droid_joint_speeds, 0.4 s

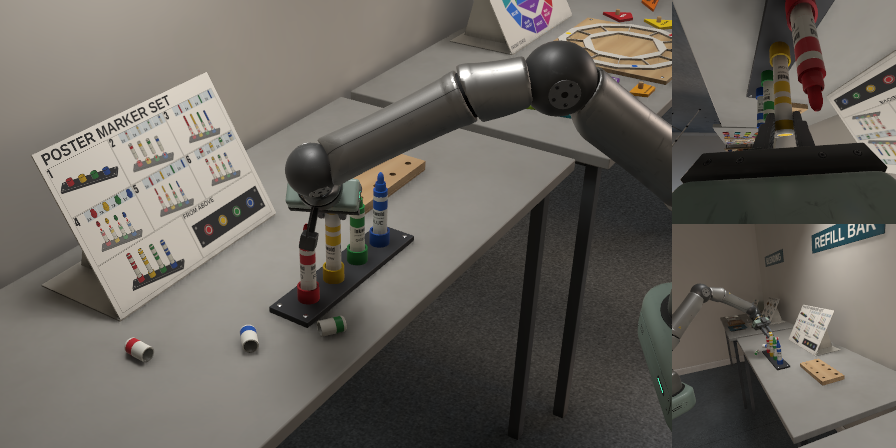R joints -8 44 -7 75 -42 74 -65, 648 -112 928, -6 -71 -71, 100 -9 0, 25. Torso joints 429. Base. Camera 529 1259 1712, 7 -86 -51, -100 -7 -1

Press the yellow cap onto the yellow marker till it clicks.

[0.00, -0.01, 0.00, -0.01, 0.00, 0.02, -0.01, 1.00, 0.001, 0.000, 0.000, 0.000]
